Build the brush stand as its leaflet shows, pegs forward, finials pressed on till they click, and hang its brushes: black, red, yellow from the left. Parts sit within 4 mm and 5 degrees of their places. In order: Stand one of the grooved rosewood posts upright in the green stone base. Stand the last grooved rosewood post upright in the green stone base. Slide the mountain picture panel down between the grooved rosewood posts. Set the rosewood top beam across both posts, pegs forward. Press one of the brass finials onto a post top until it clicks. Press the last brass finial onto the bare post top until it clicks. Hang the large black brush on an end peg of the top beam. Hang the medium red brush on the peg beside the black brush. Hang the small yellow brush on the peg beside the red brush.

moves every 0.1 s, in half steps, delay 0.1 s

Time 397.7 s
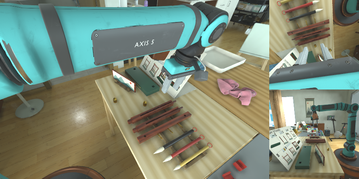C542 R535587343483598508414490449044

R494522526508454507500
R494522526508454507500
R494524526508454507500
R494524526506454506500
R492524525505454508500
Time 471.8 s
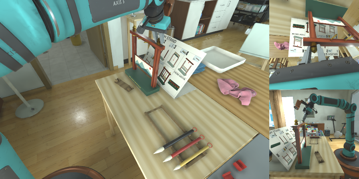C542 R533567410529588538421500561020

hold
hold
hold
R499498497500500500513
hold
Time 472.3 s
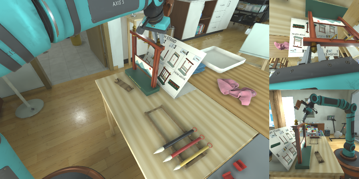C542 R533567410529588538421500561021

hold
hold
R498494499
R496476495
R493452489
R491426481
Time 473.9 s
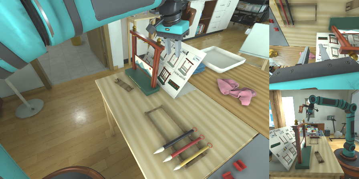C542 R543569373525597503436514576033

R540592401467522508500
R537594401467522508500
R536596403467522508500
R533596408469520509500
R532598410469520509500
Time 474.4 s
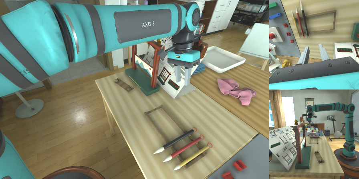C542 R553592350515595474449530581033

R529602412469518509500
R527606419472518509500
R522608427475514506500
R517608436481512505500
R511602451486508504500
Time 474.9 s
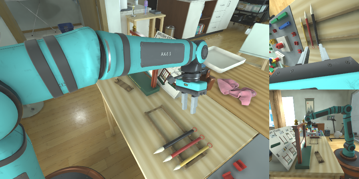C542 R558613334505589456456542580033

R505590464492506502500
R503576476
R499558486498500499500
R498534492
hold
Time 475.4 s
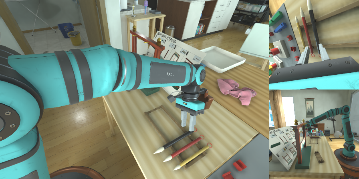C542 R560632327502587451458545579033

hold
hold
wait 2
R498516496
R498532492
R499546490
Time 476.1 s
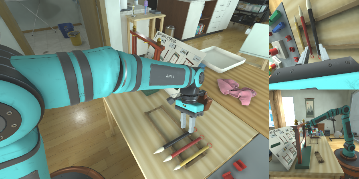C542 R559635326502587451458545579033

R500546488
R499538490
R498526492
R498512496
hold
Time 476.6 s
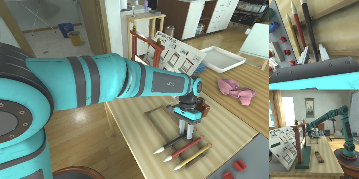C542 R560643325502587451458545579033

hold
hold
R498498499500500500467
hold
hold
hold
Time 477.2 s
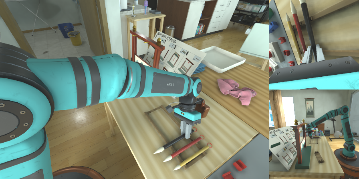C542 R560644325502587451458545579015

R497492501
R497472501
R497448501
R494422506502500497500
R489404514504502493500
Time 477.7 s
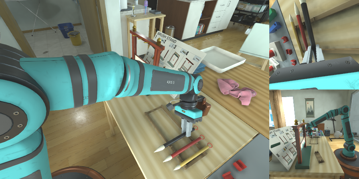C542 R560636325503587451458545579014

R477390531505504487500
R468384546508504482500
R457386561510506476500
R451394571512506472500
R443404580514506469500
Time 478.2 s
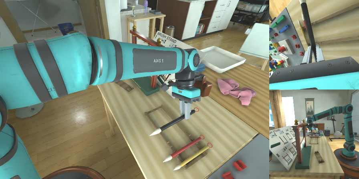C542 R554615334512589456466546582014

R439410584518506466500
R434418589519506465500
R430424591519508465500
R426432593517508464500
R425436595518506462500
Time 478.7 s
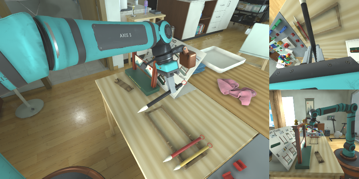C542 R539595356536587466485541590014

R423442594518504462500
R419446594520504463500
R415454596520504463500
R414460598518502462500
R413468600516502461500
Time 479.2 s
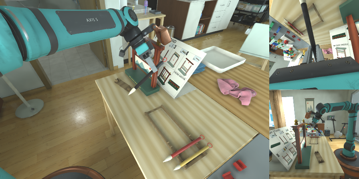C542 R523585375558578475498532595014

R415474601516502461500
R415480601516502461500
R415482601516500461500
R414488602514500460500
R416490603515498458500
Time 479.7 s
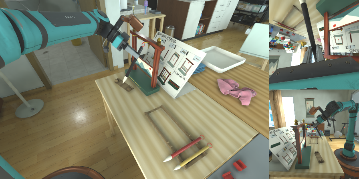C542 R505580398579559482507520598014

R423498608515498458500
R430502610517498456500
R449510614515498458500
R471516615514498460500
R504520603511498469500
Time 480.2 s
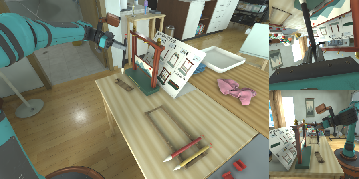C542 R489581426595530489510505599014

R530520583508500479500
R545518557504500489500
R545514538
R531506518
R515500506
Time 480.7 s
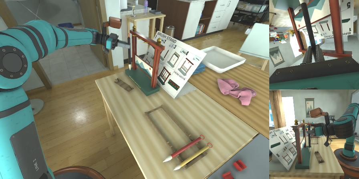C542 R497585440597520489511500599014

hold
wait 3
R500498496
R501498494
hold
hold
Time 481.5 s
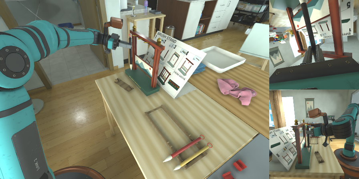C542 R497585439597520490511500599014

hold
R507496500500498500500
R516498505
R524500510
R529504515
R529506515
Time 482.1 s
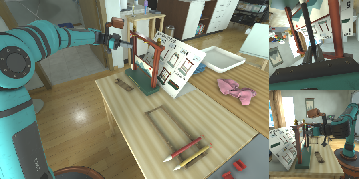C542 R499585440597521490510500600014

R527506514
R518508508
R511508504502498501500
R504506500
R502502497
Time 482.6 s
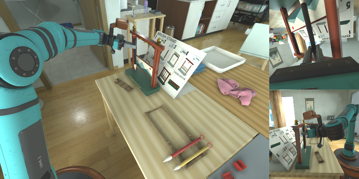C542 R504588444597521491509500600014

R500498496500500500500
hold
hold
R501498498500500500519
hold
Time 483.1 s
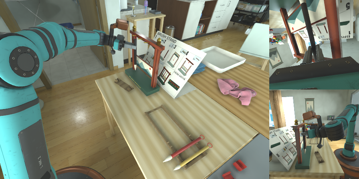C542 R505588443597521491509500600016

hold
hold
R488496497
R468496500
R441492498499500502500
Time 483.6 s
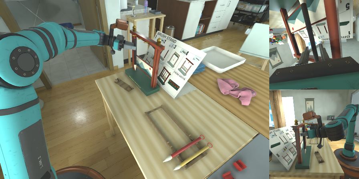C542 R503588444597521491509500600033

R420490494500500504500
R422486475497498512500
R444480441493498524500
R483474411489496535500
R519474393487494541500
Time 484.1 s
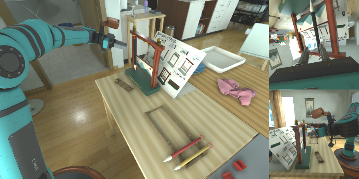C542 R489586438595529491508504600033

R545476389487494541500
R561480389488494540500
R567484391487496539500
R571484391488496537500
R571488391489496535500
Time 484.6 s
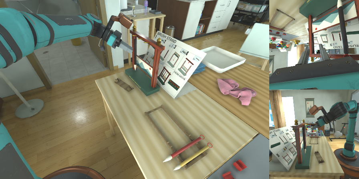C542 R500582414582556491501515599033

R573488392489496535500
R573492392487496534500
R575496393486496531500
R576502394486496531500
R576506394486496531500
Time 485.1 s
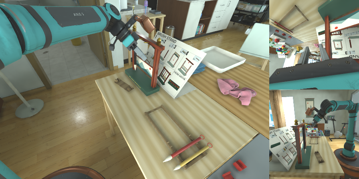C542 R516581391566574487492524597033

R576514394485498533500
R575520396483498532500
R575526396482498531500
R574530398482496531500
R574534398480496530500
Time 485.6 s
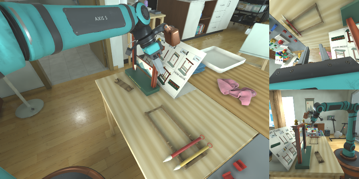C542 R535586366543587478482533593033

R572540398480498530500
R571546400480498530500
R568550401480498530500
R565554401480496530500
R563560405478496529500
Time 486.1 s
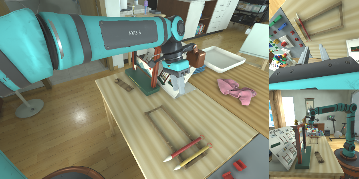C542 R549596346525591467472540587033

R559568407479496527500
R555576411480498526500
R548584419484498523500
R537592429487498518500
R527592442490498513500
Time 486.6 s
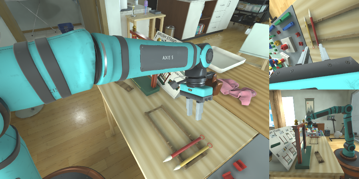C542 R561612326507589455461544581033

R517588456493498508500
R508578470495500504500
R502564480
R500544488
hold
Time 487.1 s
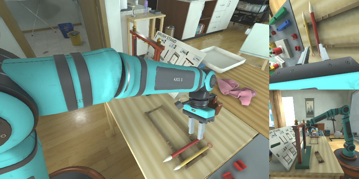C542 R565632317502587451458545579033

R498506499
hold
R497498501
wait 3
R495496501
hold
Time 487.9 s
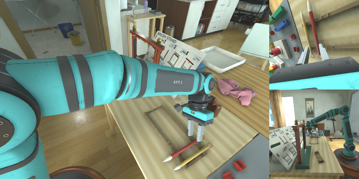C542 R565633317502587451458545579033

hold
hold
R498514496
R497532494
R499546490
R499546490
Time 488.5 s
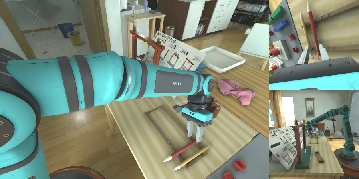C542 R564635317502587451458545579033

R499538490
R498526492
R498514496
R497504498
hold
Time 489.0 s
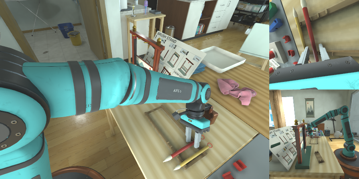C542 R564643315502587451458545579033

hold
R498498499500500500467
hold
hold
hold
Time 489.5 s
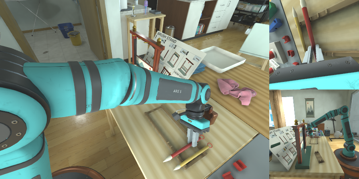C542 R564644315502587451458545579012

R497484501
R497464501
R495436504501500498500
R490416508502500497500
R481404521505500491500
R466398538507500483500
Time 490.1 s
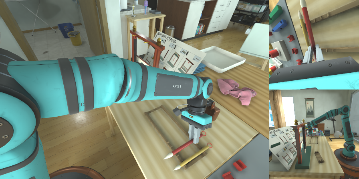C542 R564635316503587451458545579012

R451400555511502477500
R440408569515502471500
R433420579518502469500
R429432586519502467500
R425438588520502466500
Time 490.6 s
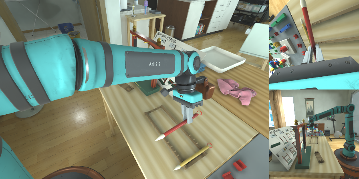C542 R553613330520589460468545584012

R423444591521502464500
R420450592521502464500
R419454594521502464500
R419456594521502464500
R419458594520502466500
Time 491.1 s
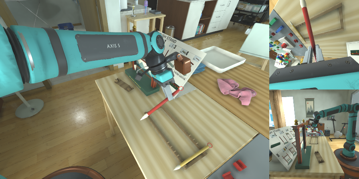C542 R536601351545585473482538591012

R419460594519502465500
R419462594520504463500
R418462596520504463500
R420462597520502463500
R420462597518502462500
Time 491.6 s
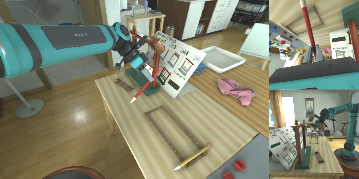C542 R520594370565574482493529595012

R421464598519502460500
R423464599519504460500
R428468599517504459500
R434470600517504459500
R440474602518504457500
